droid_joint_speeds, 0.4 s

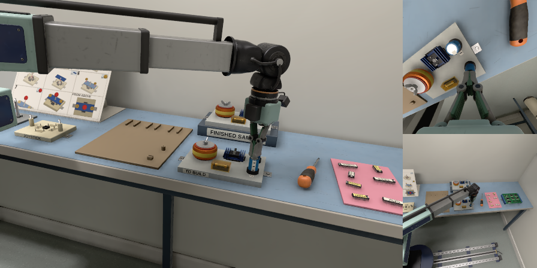R joints -31 87 154 154 -1 -89 151, 704 389 77, -1 -2 -100, 87 -49 0, 0. Torso joints 700. Base. Camera 734 -294 388, -23 90 -38, 96 27 6

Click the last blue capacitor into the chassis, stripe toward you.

[0.00, -0.01, -0.001, -0.001, 0.00, 0.01, 0.00, 1.00, 0.000, 0.000, 0.000, 0.000]
